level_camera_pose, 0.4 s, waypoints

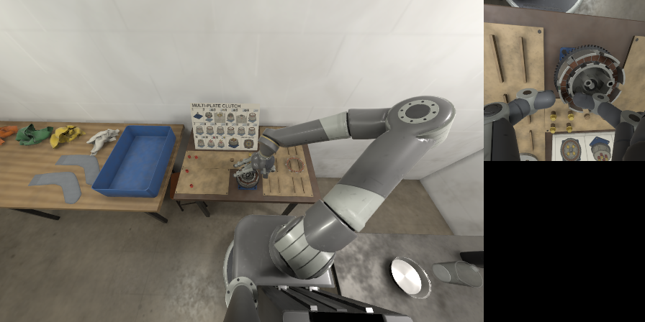R 86 772 428, -11 99 3, -99 -11 0, 24, tips 0 -25 158, 30 124 157, 0 22 160, -30 122 160. Camera 875, 0 84 55, 100 0 0
R522693357489599503401489500024t500500500i500500500m500500500r500500500

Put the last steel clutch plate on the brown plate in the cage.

R531689369491600503402491520024t500499499r500504497
